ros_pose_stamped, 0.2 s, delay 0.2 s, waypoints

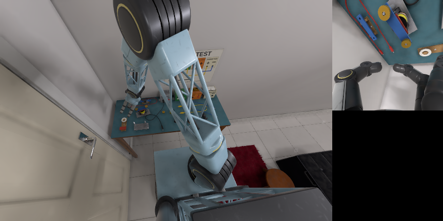R 629 371 946, 44 26 -86, -81 54 -25, 26, tips 0 -26 158, 30 124 157, 0 23 160, -30 123 159. Camera 13 196 1667, 55 -9 -83, -15 -99 0
pose: {position: {x: 0.6294, y: 0.3707, z: 0.9458}, orientation: {x: -0.482, y: 0.836, z: 0.005, w: 0.263}}
gripper: {position: 0.0261}
thumb: {thumb_x: 0.0000, thumb_y: -0.0260, thumb_z: 0.1578}
index: {index_x: 0.0303, index_y: 0.1245, index_z: 0.1572}
middle: {middle_x: 0.0000, middle_y: 0.0234, middle_z: 0.1601}
ring: {ring_x: -0.0303, ring_y: 0.1229, ring_z: 0.1587}

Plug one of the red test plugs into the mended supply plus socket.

pose: {position: {x: 0.6479, y: 0.3932, z: 0.9258}, orientation: {x: -0.512, y: 0.841, z: 0.013, w: 0.175}}
gripper: {position: 0.0262}
thumb: {thumb_x: 0.0000, thumb_y: -0.0268, thumb_z: 0.1581}
index: {index_x: 0.0303, index_y: 0.1245, index_z: 0.1574}
middle: {middle_x: 0.0000, middle_y: 0.0226, middle_z: 0.1600}
ring: {ring_x: -0.0303, ring_y: 0.1250, ring_z: 0.1572}
